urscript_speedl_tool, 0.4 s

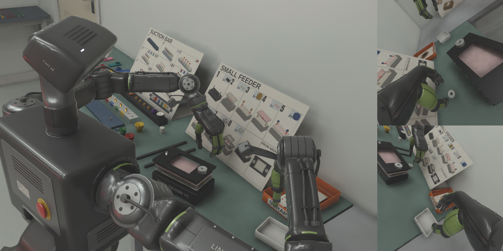R 245 598 715, 0 100 1, 29 -1 96, 40, tips 15 19 124, 24 74 125, 6 74 125, -10 40 66, -21 40 59. L 93 687 1036, -1 100 1, -75 -1 66, 40, tips 15 -19 125, 23 -74 125, 6 -75 125, -10 -40 66, -21 -39 59. Base. Camera 1563, 2 50 87, 100 -5 0

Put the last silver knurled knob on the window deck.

speedl(in_tool([0.000, -0.001, 0.000, 0.00, 0.00, 0.00]), a=5) # right
rq_move(149) # right
set_thumb([0.000, 0.000, 0.000]) # right
set_index([0.000, 0.000, 0.000]) # right
set_middle([0.000, 0.000, 0.000]) # right
set_ring([0.000, 0.000, 0.000]) # right
set_little([0.000, 0.000, 0.000]) # right
speedl(in_tool([0.000, -0.004, 0.043, 0.00, 0.00, 0.01]), a=5) # left
rq_move(149) # left
set_thumb([0.000, 0.000, 0.000]) # left
set_index([0.000, 0.000, 0.000]) # left
set_middle([0.000, 0.000, 0.000]) # left
set_ring([0.000, 0.000, 0.000]) # left
set_little([0.000, 0.000, 0.000]) # left
set_base([0.000, 0.000, 0.000])
